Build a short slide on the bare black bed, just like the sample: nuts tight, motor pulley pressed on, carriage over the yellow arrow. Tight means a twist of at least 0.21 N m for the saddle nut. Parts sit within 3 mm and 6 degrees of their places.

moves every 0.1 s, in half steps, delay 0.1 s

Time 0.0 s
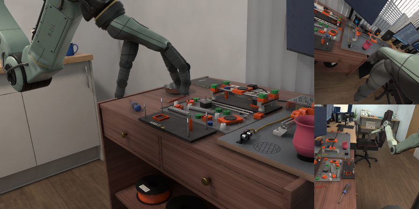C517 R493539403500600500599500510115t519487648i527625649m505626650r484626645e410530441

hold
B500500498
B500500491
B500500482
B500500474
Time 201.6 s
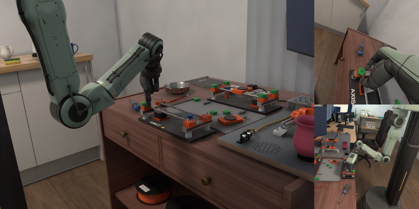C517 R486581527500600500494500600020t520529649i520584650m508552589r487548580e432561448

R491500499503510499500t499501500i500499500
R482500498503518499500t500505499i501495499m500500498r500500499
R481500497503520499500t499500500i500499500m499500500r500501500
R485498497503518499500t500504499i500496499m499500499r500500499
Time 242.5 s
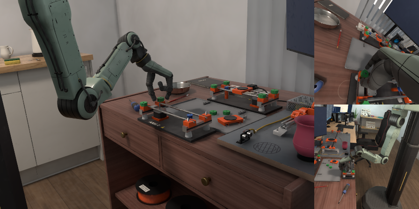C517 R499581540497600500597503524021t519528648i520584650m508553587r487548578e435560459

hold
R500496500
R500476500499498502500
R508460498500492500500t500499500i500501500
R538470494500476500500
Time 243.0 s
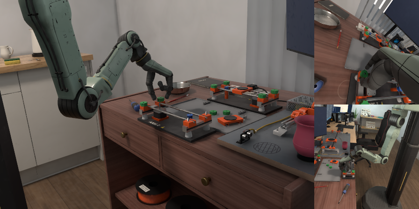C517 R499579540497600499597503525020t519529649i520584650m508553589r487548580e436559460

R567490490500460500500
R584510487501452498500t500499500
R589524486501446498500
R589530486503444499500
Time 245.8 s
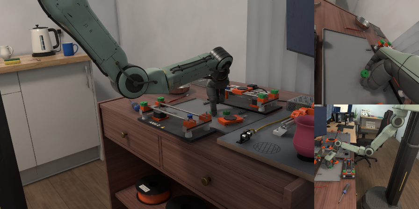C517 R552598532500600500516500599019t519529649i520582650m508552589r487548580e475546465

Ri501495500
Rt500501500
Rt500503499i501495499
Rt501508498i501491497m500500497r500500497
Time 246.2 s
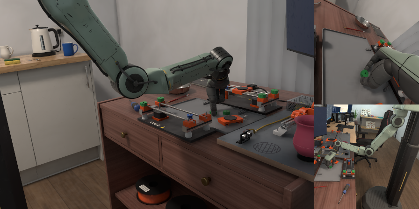C517 R552598532500600500516500599014t519532649i521578650m508552589r487548580e475546465

Rt501513497i501487496m500500496r500500496
hold
Ri502489497m500500496r500500496
Rm500500496
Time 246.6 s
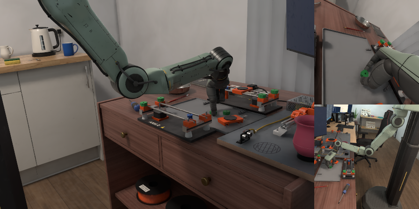C517 R552598532500600500516500599013t519533648i521576650m508553586r487548576e475546465

Rm500500496r500500497
Rt502512497m500500496r500501497
hold
R500482500m500500496r500501497
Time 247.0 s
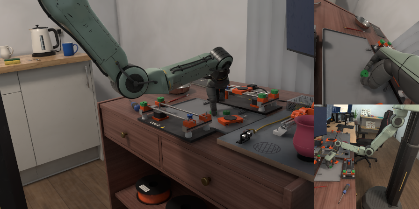C517 R552598532500600500516500599012t519533648i521576650m508553581r487549572e475546465

R500460500
R496444492500502500500m500501497r500501497
R489436478500506500500
R474448453499510502500
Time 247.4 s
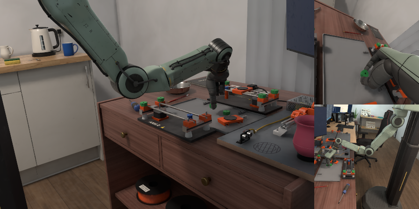C517 R552588531500600500517499599013t519533648i521576650m508553577r487550569e475546465

R460472427499516502500t503512497i501489497r500502499
R451486411499520502500
R446488408499520502500
R448490409499520502500
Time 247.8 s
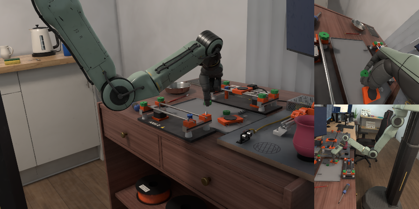C517 R543581515501600501530499596013t520533648i521576650m508554576r487552567e465553457

R448490409499522502500
R448490409498522503500
R449490408498520503500
R451490411499520502500
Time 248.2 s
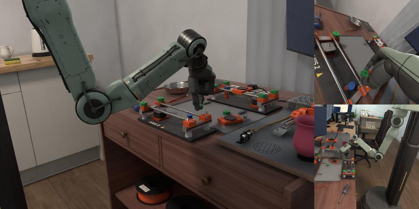C517 R532579495500600501545499589013t520533648i521576650m508554576r487552567e449559449

R455492421499518502500
R463494437496514502500
R474496456496510502500
R482498469499508502500
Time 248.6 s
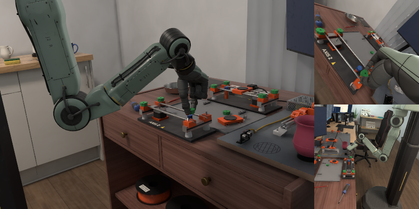C517 R523576479501600500555499583013t520533648i521576650m508554576r487552567e436561444

R486498474499506502500
R491498484499504502500
R496500495
hold
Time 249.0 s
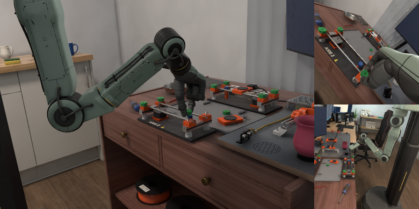C517 R520576475500600501559500581013t520533648i521576650m508554576r487552567e432561443

hold
hold
R500502500
R501508498
R501510498
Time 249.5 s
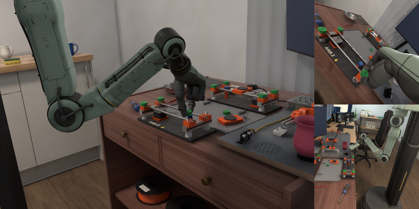C517 R520576475500600500559500581013t520533648i521576650m508554576r487552567e432561443

R500510500
R500510500
R500512500
R500512500
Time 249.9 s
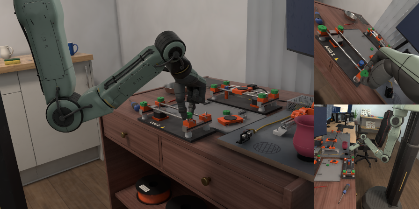C517 R520579475500600500559500581013t520533648i521576650m508554576r487552567e431561443

R500510500
R500506500
R500504500
hold
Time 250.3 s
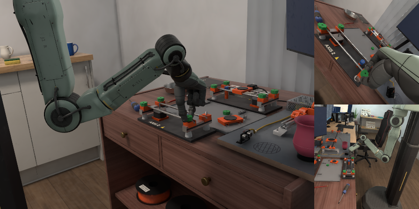C517 R520581475500600500559500581013t520533648i521576650m508554576r487552567e430561443

hold
R499500502t501506499i501494499
R498498499t500499500i500499500
R510498490i500501500
R523498484t500499500
R524498497t500499500i500500499
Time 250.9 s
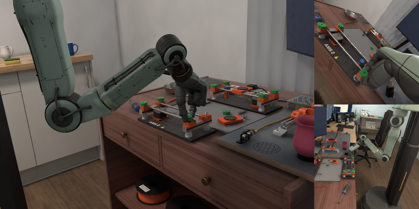C517 R522581473500600500559500581015t521532648i521578650m508554576r487552567e431561443

R514500515t500498500i500503500m500500502r500499502
R484500530t499497500i499505500m500499506r500498506
R458498534t500498500
R452500511t504502500m500498504
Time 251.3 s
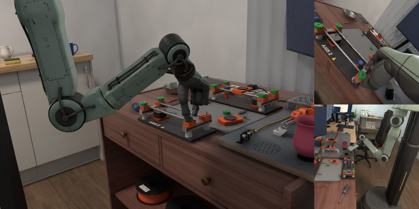C517 R522580476500600500559500581024t515524649i520581650m508553580r487550571e433561443

R467500480t505505500i500501500m500500502r500499502
R505500460500500500500t501503500m500500503r500499503
R541502460t500501500m499501504r500499504
R548502489m500500505r500499504
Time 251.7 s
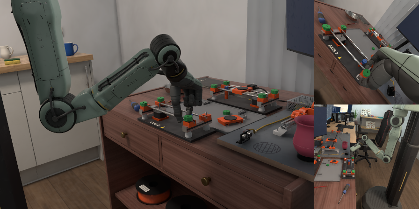C517 R518580473500600500558500581022t520529649i520587650m508552584r487549575e427561443

R533500522m500500503
R494498542m500500502r500500502
R459498540m500500502
R450500510r500500501
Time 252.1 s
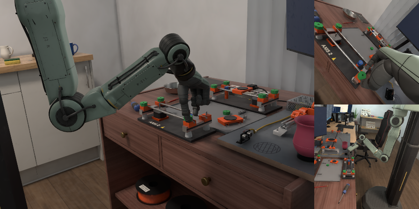C517 R522580477500600499558501581026t515523649i520584650m508552588r487549578e433561443

R467500478t505507499
R506500458t501502500
R540502462r500500501
R547502491
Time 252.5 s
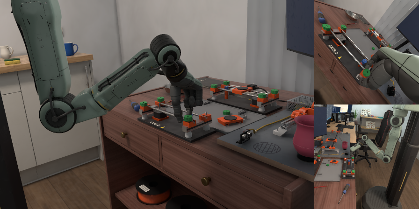C517 R519580472500600500558500581022t520529648i520588650m508552589r487548579e427561443

R533500522
R495498540
R459498540
R450500510
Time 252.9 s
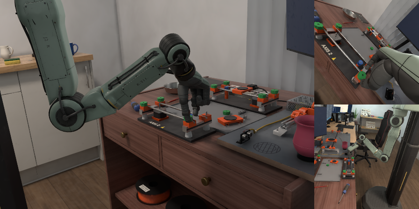C517 R522581477500600499558501581025t515524649i520584650m508552589r487548580e433561443

R467500478t505506499
R505500460t501502500
R540500462
R548502489i499498500
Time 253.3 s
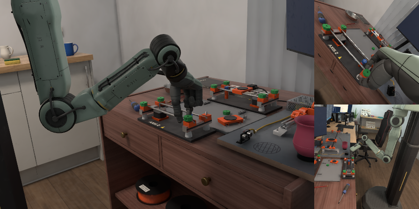C517 R518580473500600500558500581022t520529649i520587650m508552589r487548580e427561443

R533502522i499496500
R494500542i500499500
R459498540
R450498510
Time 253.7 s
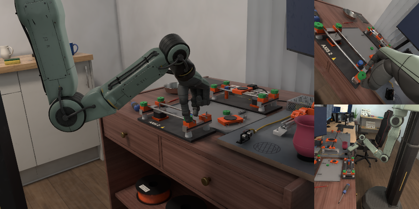C517 R522581477500600499558501581025t515523649i520584650m508552589r487548580e433561443

R467498478t505506499
R506500458t501502499
R540502462
R547502491t499499500
